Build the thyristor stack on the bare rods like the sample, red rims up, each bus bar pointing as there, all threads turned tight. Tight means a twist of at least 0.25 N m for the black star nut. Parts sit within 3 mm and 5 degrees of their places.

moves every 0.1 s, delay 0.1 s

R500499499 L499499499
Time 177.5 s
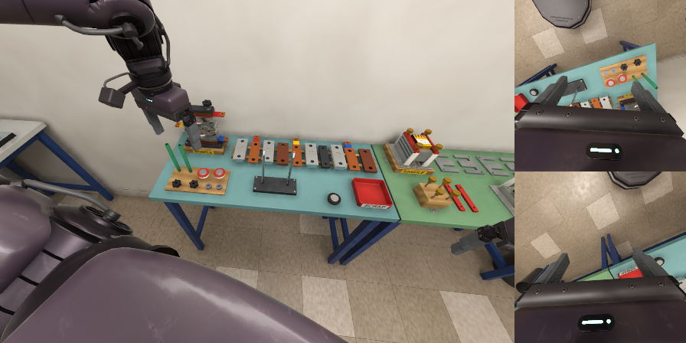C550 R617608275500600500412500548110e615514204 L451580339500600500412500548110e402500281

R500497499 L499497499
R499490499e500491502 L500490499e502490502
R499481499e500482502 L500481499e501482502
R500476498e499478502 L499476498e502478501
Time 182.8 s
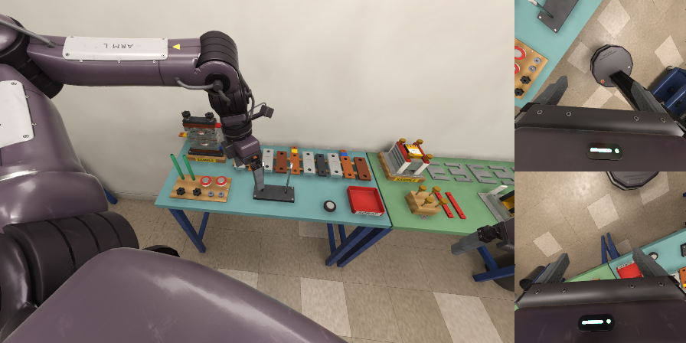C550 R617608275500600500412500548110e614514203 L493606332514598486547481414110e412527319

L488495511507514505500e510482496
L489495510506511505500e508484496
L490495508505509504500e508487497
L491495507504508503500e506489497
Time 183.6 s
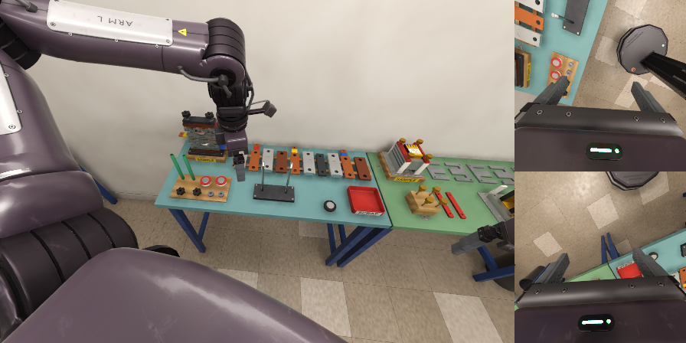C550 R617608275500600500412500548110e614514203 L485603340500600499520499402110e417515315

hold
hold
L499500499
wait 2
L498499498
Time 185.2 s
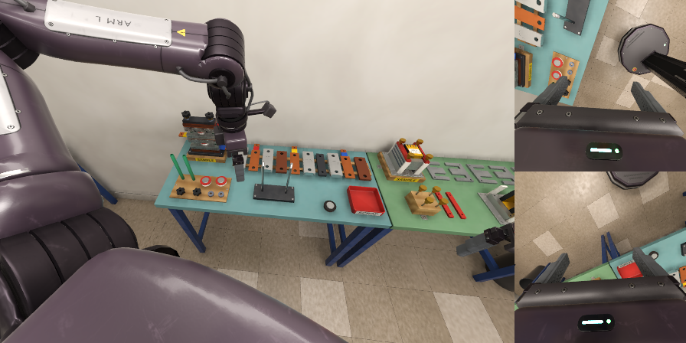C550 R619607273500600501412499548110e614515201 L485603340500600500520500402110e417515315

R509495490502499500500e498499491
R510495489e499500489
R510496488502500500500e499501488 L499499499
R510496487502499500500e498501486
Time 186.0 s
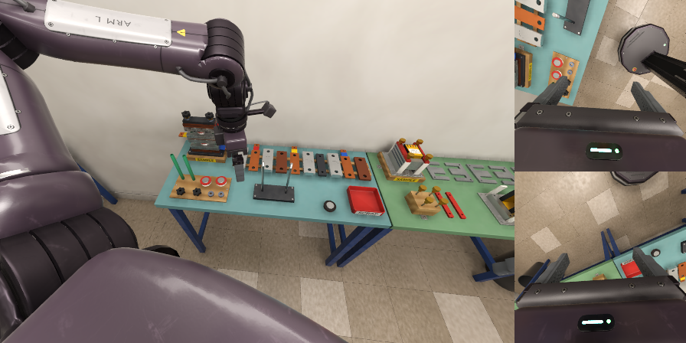C550 R628604264499600507411496546110e613516187 L485603340500600500520500402110e417515315

R505501486504496502500e499509483
R503503487505496503500e499511483
R500504489505495503500
R497505491505494503500
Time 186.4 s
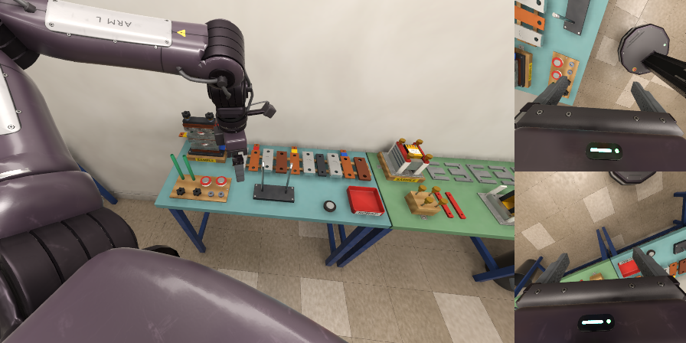C550 R630605258494599514409489541110e612521178 L485603340500600500520500402110e417515315

R494506493506493504500
R492507495506492504500e501520487
R489508499507490504500e503524490
R486509502507489504500e504525492
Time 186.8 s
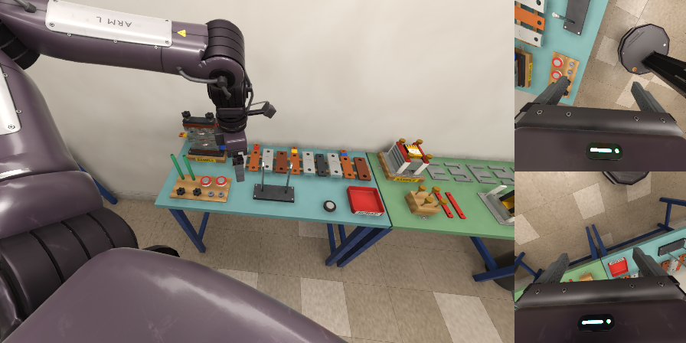C550 R628608256487597521406481529110e612529171 L485603340500600500520500402110e417515316

R484509506507488504500e505524494
R481509509508487503500e505526498
R478508512509485503500e506528501
R475506515509483503500e508527505
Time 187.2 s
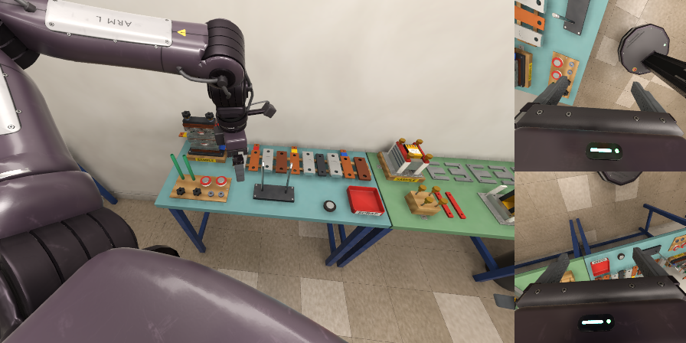C550 R622612259476593529404473508110e613539168 L485603340500600500520500402110e417515316

R474505517509482502500e508523510
R473504518509482501500e508522513
R471502519509481501500e510521514
R470500520509480500500e509519517
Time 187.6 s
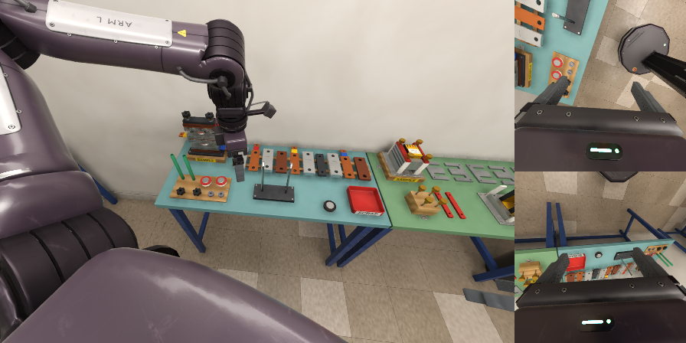C550 R611615266464587533407470478110e616549171 L485603340500600500520500402110e417515316

R470499519509479498500e509515520 Le502500501
R471498518509478497500e509511521
R471496517509477496500e510507524
R473496514508478496500e510503524
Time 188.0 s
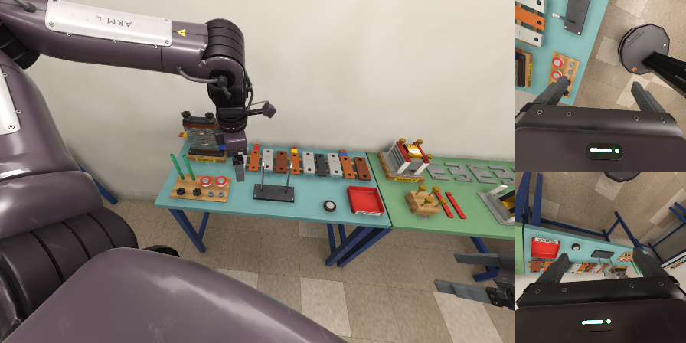C550 R599615275455583532419477446110e620555178 L485603340500600500520500402110e417515315

R475495512507478495500e508499525
R477495511507478494500e508495526
R480495509506478493500e506493527
R484496506506479492500e505490524
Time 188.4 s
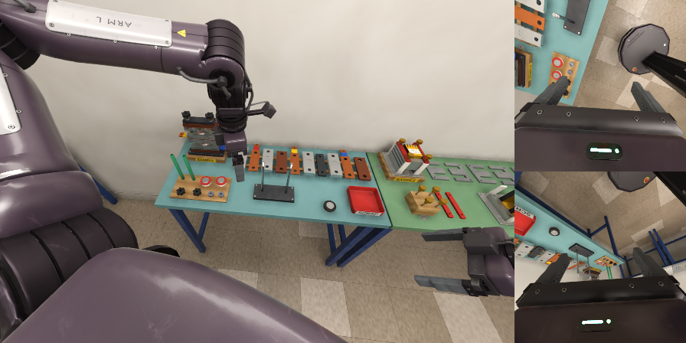C550 R588614281452584525441490420110e623555188 L485603340500600500520500402110e417515315

R487496504505480492500e503486522 Le502501500
R490496502504481491500e502483521
R494495501504481490500e500482521
R497496500503482490500e500479519
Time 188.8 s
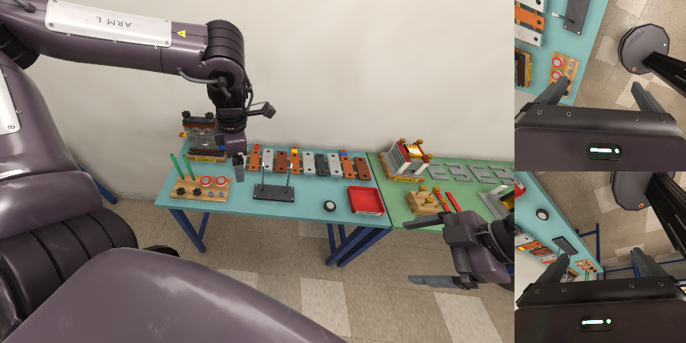C550 R582612283456588517469503405110e624548198 L485603340500600500520500402110e417515315

R501497498502484490500e498479517
R504496497501485491500e497478514
R506495496501486491500e495477513
R508495496501487490500e495478511
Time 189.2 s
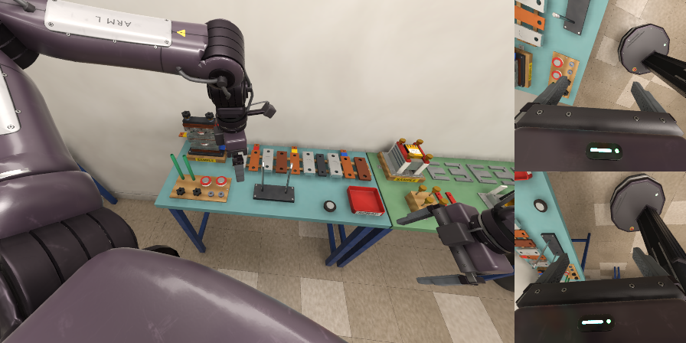C550 R583611283466594510496509400110e624539204 L485603340500600500520500402110e417515315

R510495495500488490500e494478510
R511495495500489491500e494479507
R512494495500491491500e493480506
R512494495499492492500e493480505
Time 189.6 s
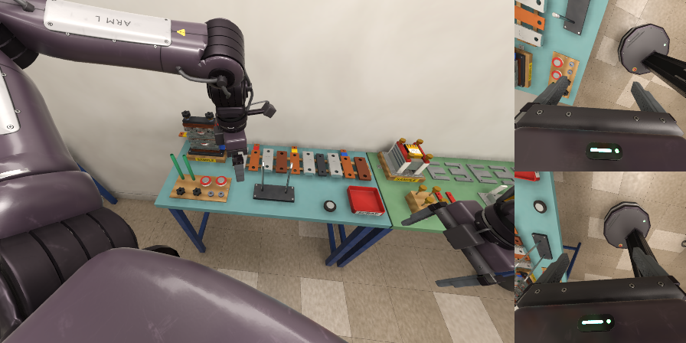C550 R587609282479598505516509402110e621530207 L485603340500600500520500402110e417515315

R512493495499493493500e493482504
R512493495499493493500e493483504
R512494494499494493500e494486502
R511494495500496494500e494488501
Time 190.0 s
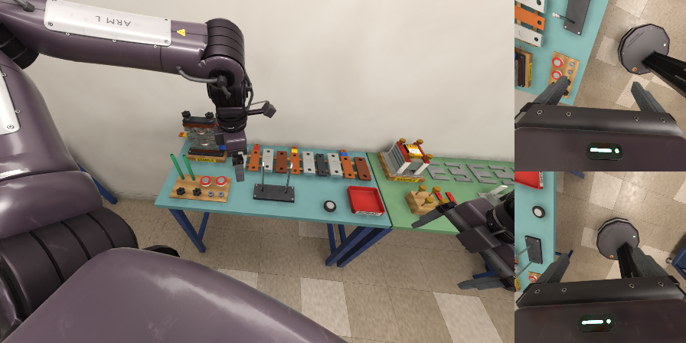C550 R593606280490599502528505404110e618522207 L485603340500600500520500402110e417515315

R509495495499497495500e494488502
R508495496499497496500e495490503
R506496497500497497500e496493502
R504497497500498498500e497495502
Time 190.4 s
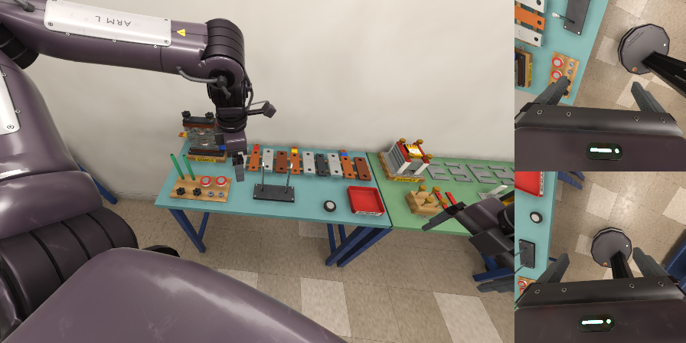C550 R597604278498600500534501406110e616517207 L485603340500600500520500402110e417515315

R503498497
R501499498500500499500
R500499499
hold
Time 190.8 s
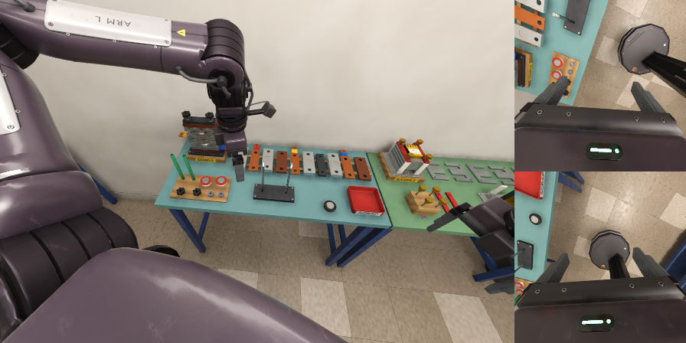C550 R599603278500600500536500407110e615516206 L485603340500600500520500402110e417515315

hold
hold
R499499498
R499499497
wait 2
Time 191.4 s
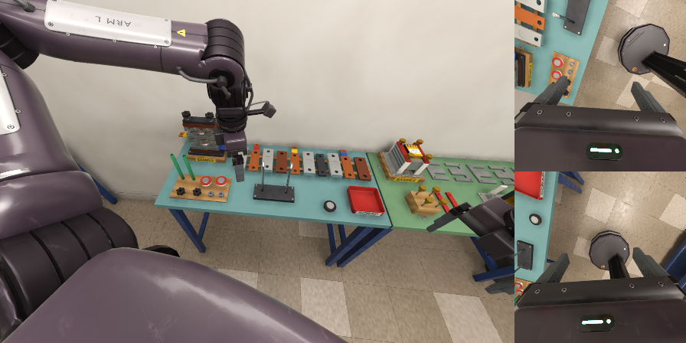C550 R599603277500600500536500407110e615516206 L485603340500600500520500402110e417515315

hold
R499499499 B501500501
B506501505
B513503511
B521505517
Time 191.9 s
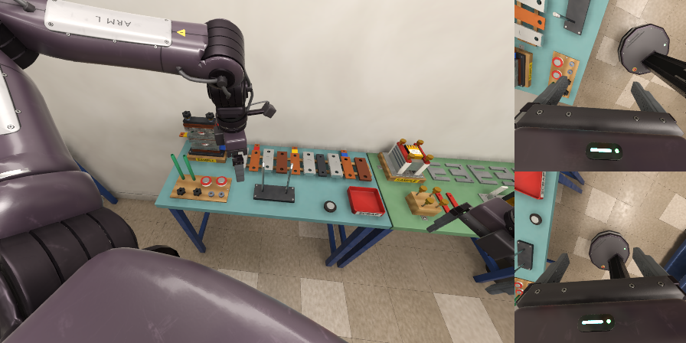C550 R599603277500600500536500407110e616516207 L485603340500600500520500402110e417515316

B527506522
B533507526
B538509531
B542510534
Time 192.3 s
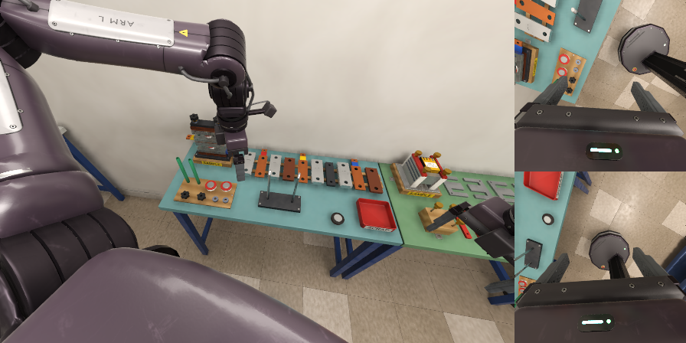C550 R599603278500600500536500407110e615516208 L485603341500600500520500402110e418515316

B544511537
B546511539
B548512539
B548512539
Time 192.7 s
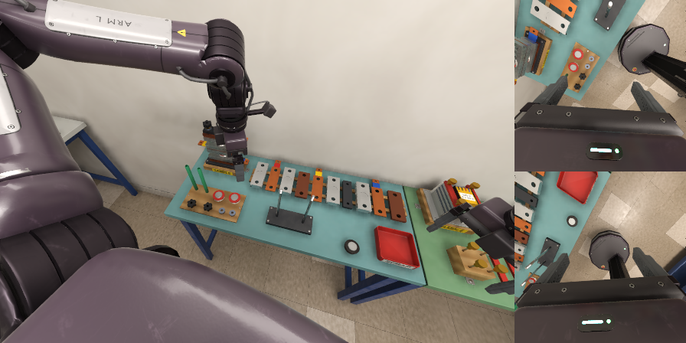C550 R599603277500600500536500407110e615516207 L485603340500600500520500402110e417515315

B547511538
B544510537
B541510534
B536509530
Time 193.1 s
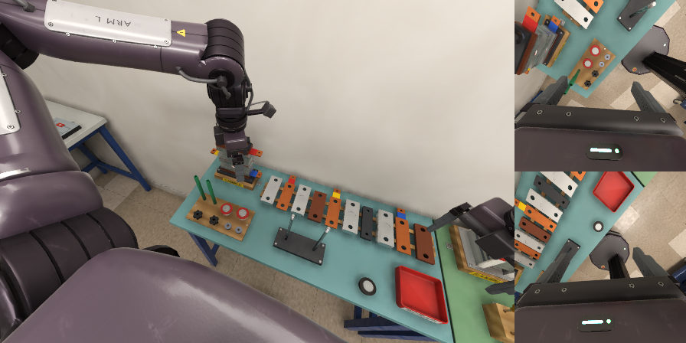C550 R599603277500600500536500407110e615516205 L485603340500600500520500402110e416515314

B531507525
B525505521
R500499497500500500500 B519504516
B512503510
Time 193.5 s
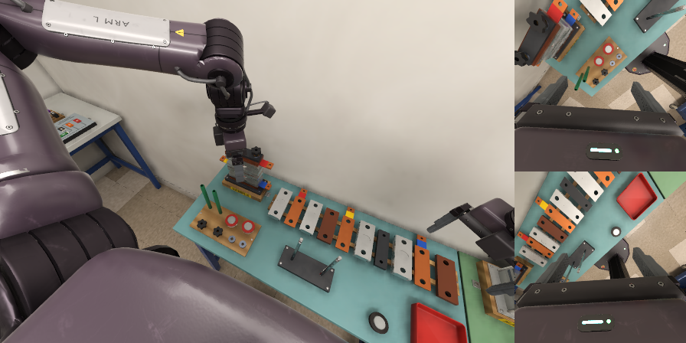C550 R599603277500600500536500407110e615516205 L485603339500600500520500402110e416515314

hold
hold
hold
hold
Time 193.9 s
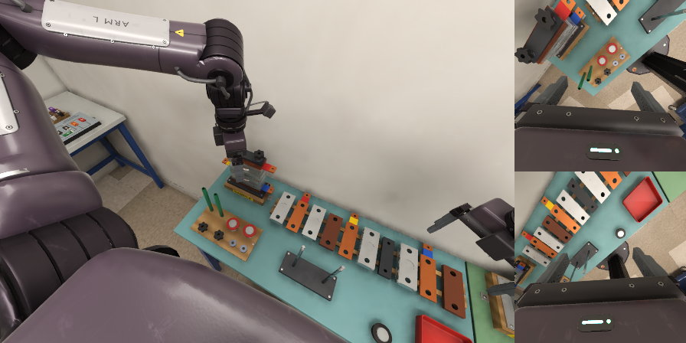C550 R599603277500600500536500407110e615516205 L485603339500600500520500402110e416515314

hold
hold
hold
hold
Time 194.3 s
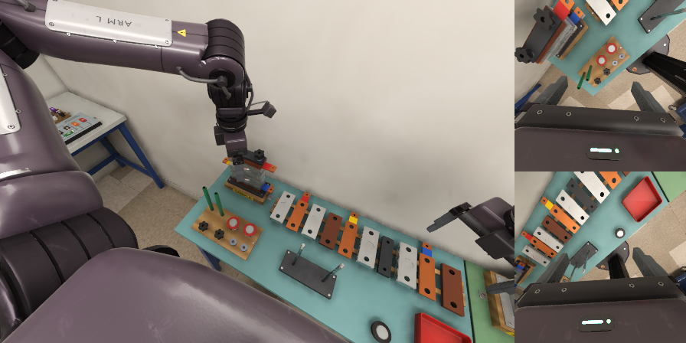C550 R599603277500600500536500407110e615516207 L485603340500600500520500402110e417515315

hold
hold
R503511504500495500500 L494509499
R507524512500490500460 L489521502500500500460
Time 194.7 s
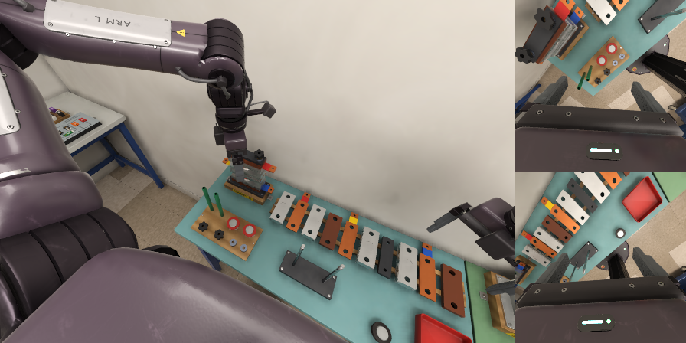C550 R599603277500600500536500407110e615516206 L485603340500600500520500402110e417515315

R509535518500486500460e506515525 L484532504500500500460e491520506
R511540521500483500460e508524528 L480538505500500500460e487529507
R511544521500482500500e509530528 L477540504e484534506
R511544520501482500460e507531527 L476539504500500500460e484534503
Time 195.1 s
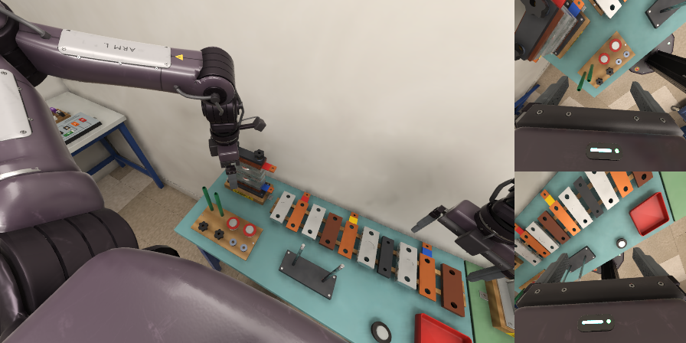C550 R603617284500600499554499416107e618522216 L478616342500600500520500402100e412524317

R511544518501481500472e504531525 L476539503500500500460e484535501
R510544517501481500500e502532525 L476539503501500500465e485535498
R510544516501483499500e499530525 L477536503e488530497
R510541516501484499500 L479531504e491523496
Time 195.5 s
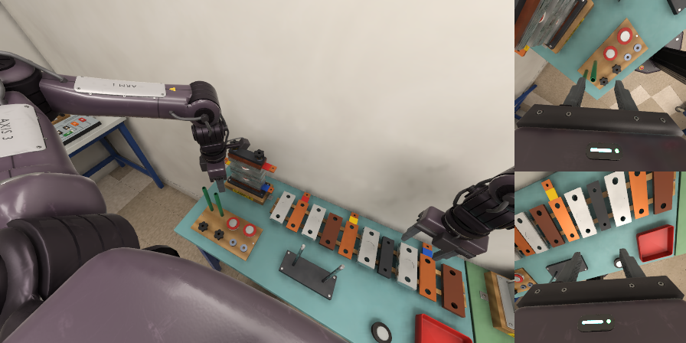C550 R608637293499600499576500435065e620536227 L468634344500600500519500402043e404540317

R507531512501487500500e496520518 L483524503e493517497
R504520507501492500500e498518510 L488515501e496511498
R502510502501496500500e499512505 L494506499e499505500
hold
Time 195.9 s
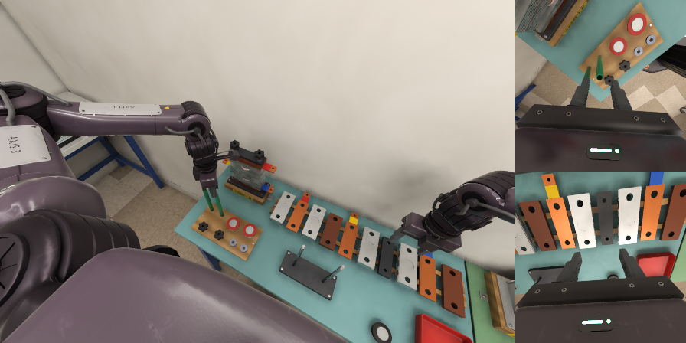C550 R611652299500600499587500451065e619545234 L460646345500600500519500402037e400548313

L501499498
hold
hold
hold
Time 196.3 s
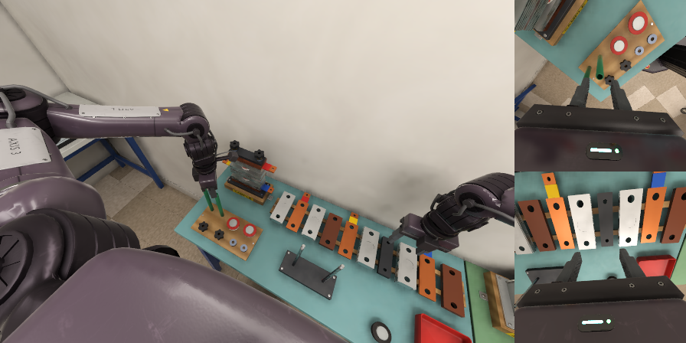C550 R611653299500600500588500452065e619546235 L460646345500600500520500402037e399549314

R500499499 L500498499
L501498499
hold
hold
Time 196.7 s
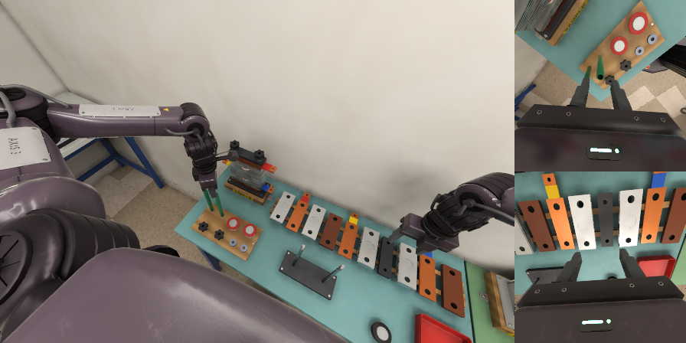C550 R612653299500600500588500452065e619546234 L460646345500600500520500402037e400549314

hold
L501509499
L502518499
L502522499e508507508
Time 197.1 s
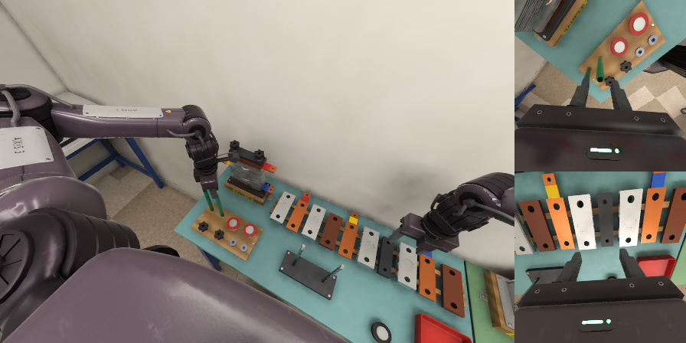C550 R612653299500600500588500452065e619546235 L461650346500600500520500402037e401549315

L501522499e507508507
L500518499
L499512499
L499506498
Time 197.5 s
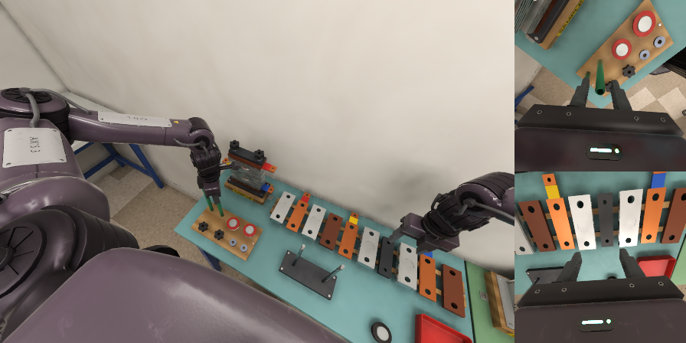C550 R612653299500600500588500452065e619546234 L461658346500600500519500402037e403552317

hold
hold
L501499499500500500464
hold
L500500499
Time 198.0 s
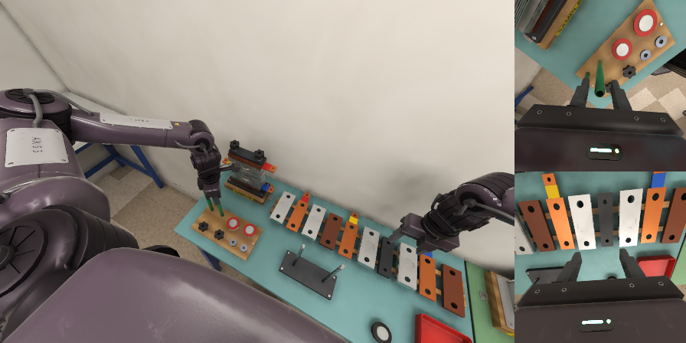C550 R612653299500600500588500452065e619546234 L461659346500600500519500402037e403552317

hold
hold
hold
hold
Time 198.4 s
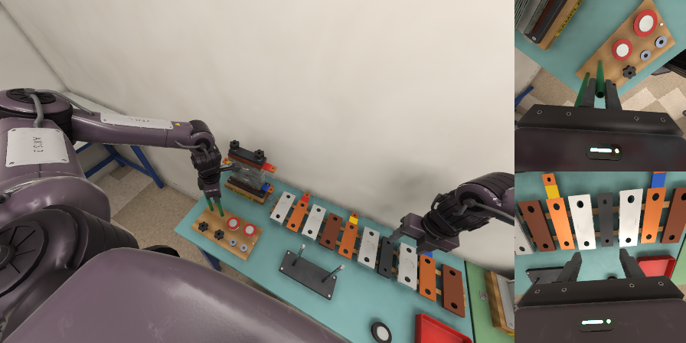C550 R612653299500600500588500452065e619546234 L461659346500600500519500402015e403552317

hold
L500489499
L500478499
L500468498
L503460496
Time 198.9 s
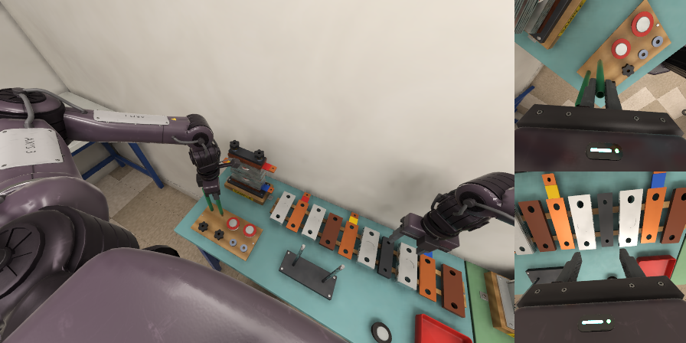C550 R611653299500600500588500452065e619546234 L461653345500600500519500402015e402551316

L513457489
L523457483
L530461479
L534464476e520477515
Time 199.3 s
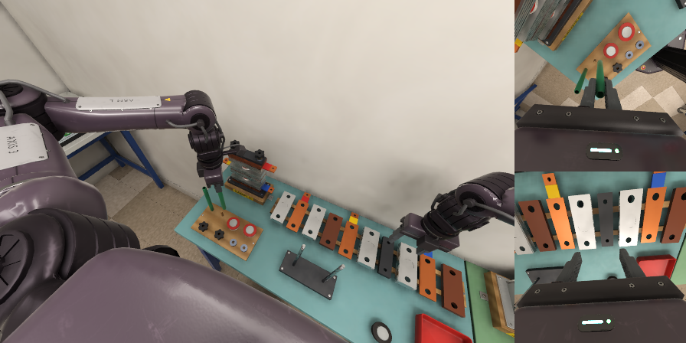C550 R612653299500600500588500452065e619546235 L468634341500600500520500402015e401548315

L535467474e527466515
L536468473e531460513
L537470472e534462511
L538471472e536465509
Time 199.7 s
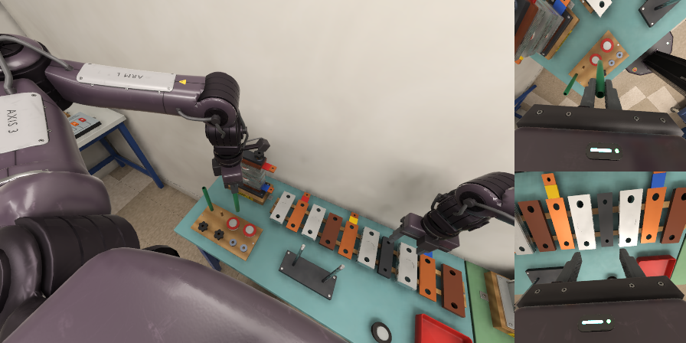C550 R611653299500600500588500452065e619546234 L484620330500600501520501402015e411535321

L538472472e538465505
L539473472e539468502
L539475472e541467497
L539475471e540471495
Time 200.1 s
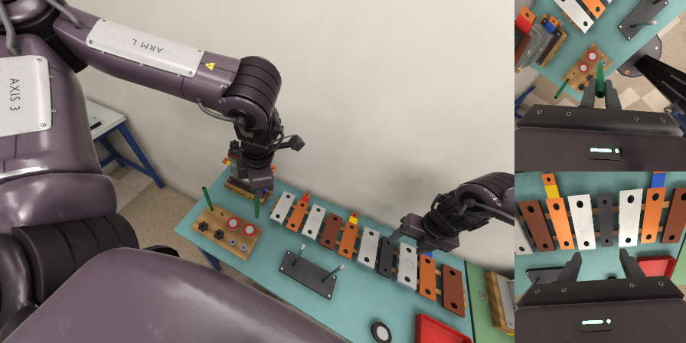C550 R611653299500600500588500452065e619546235 L501608318499600500520501402015e428519323

L539476471e540480496
L540478471e541484496
L541480471e542486494
L541481471e543488491
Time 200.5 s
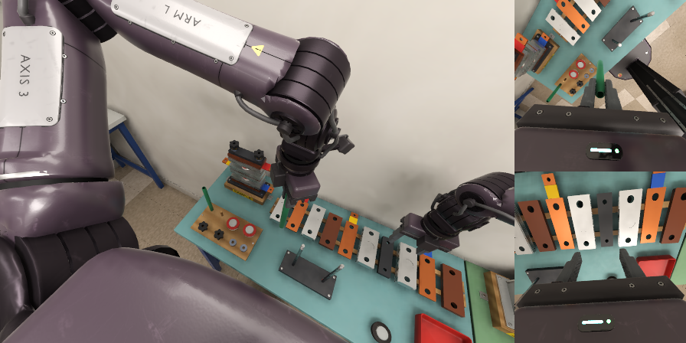C550 R611653299500600500588500452065e619546235 L519598305499600500520500402015e446508320

L541483470e543490488
L541485470
L542489469
L541495470
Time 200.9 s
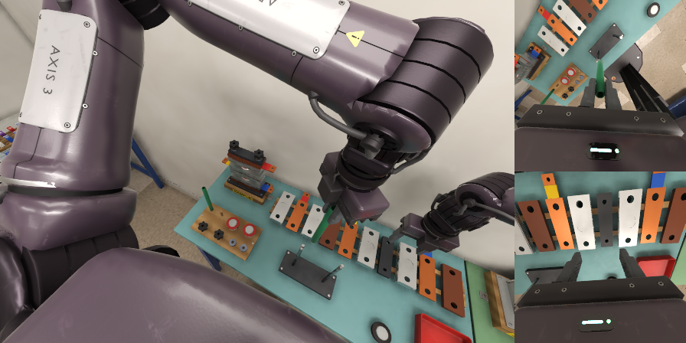C550 R611653299500600500588500452065e618546235 L538591292499600500519500402015e465503315

L534508474
L526519481
L513522490
L502520497
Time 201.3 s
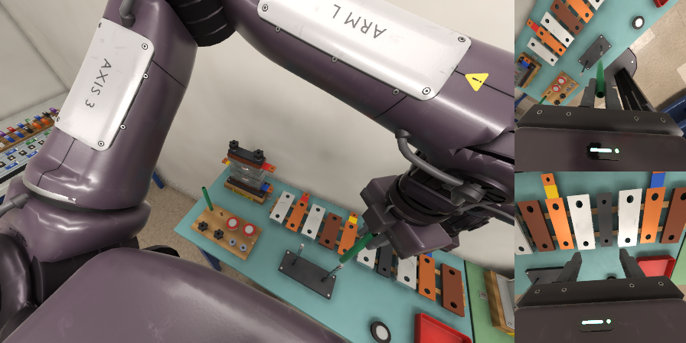C550 R611653299500600500588500452065e618546235 L552596282499600500519500402015e483505309

L498512500
hold
hold
hold
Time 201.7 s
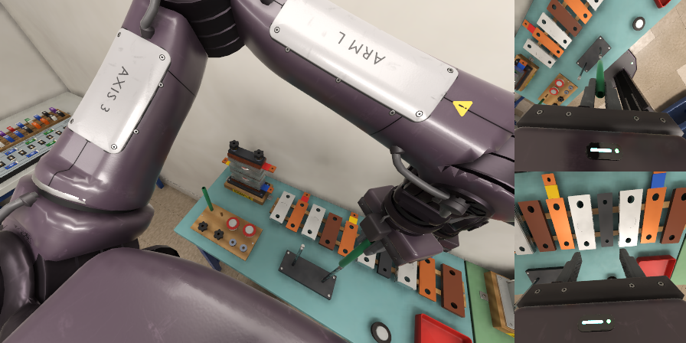C550 R611653299500600500588500452065e618546235 L553600282500600500520500402015e486508309

hold
hold
L497499501
L496499501
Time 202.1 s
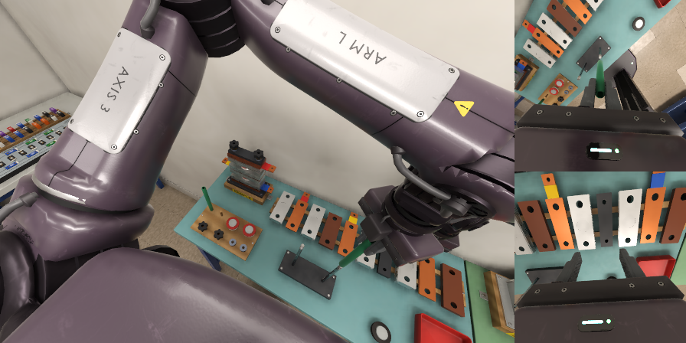C550 R611653299500600500588500452065e618546235 L553600282500600500519500402015e486508309

hold
hold
hold
L501501499
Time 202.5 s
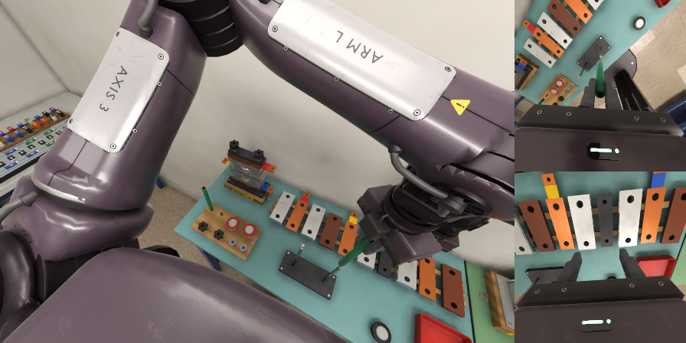C550 R611653299500600500588500452065e618546235 L552600282500600500519500402015e485508309

L503503500
L505504500
L505504500
L502506500
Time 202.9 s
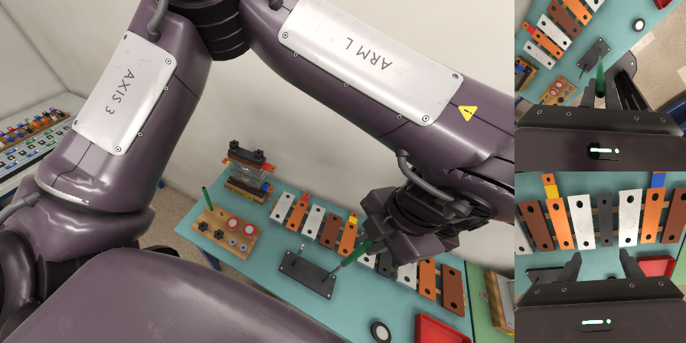C550 R611653299500600500588500452065e618546235 L555602282500600500520500402015e488509309

L499508499
L498507499
L498505500
L498505500
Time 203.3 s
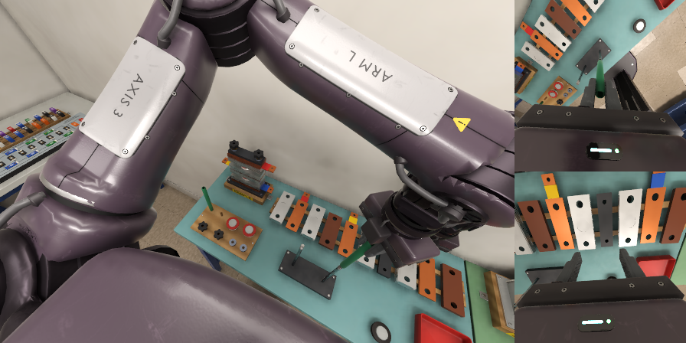C550 R611653299500600500588500452065e618546235 L555605282500600500519500402015e489511309

L498506499
hold
hold
hold
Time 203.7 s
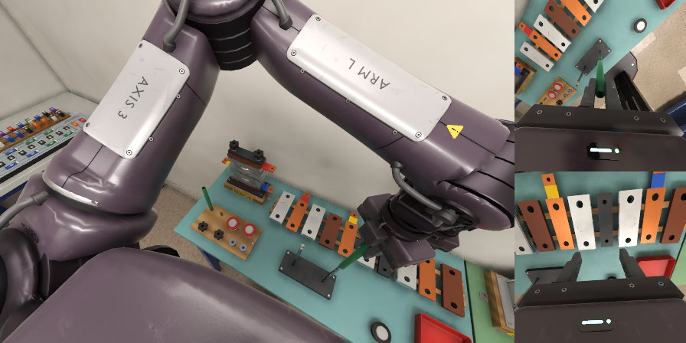C550 R611653299500600500588500452065e618546235 L555607282500600500519500402015e489512309

L498514500e505505501
L498527500
L499522499
R499500500 L497516499
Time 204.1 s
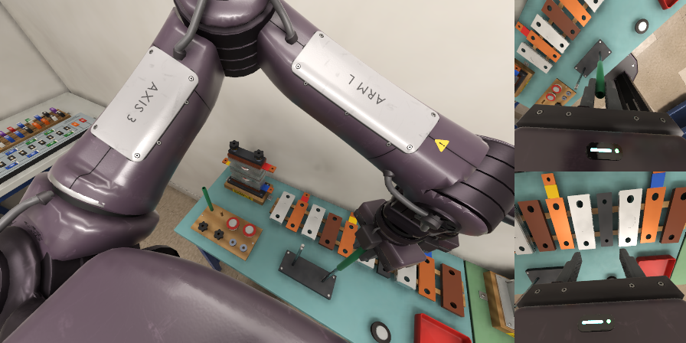C550 R611653299500600500588500452065e619546235 L556612282500600500520500402015e491514310

L497517500
hold
hold
hold
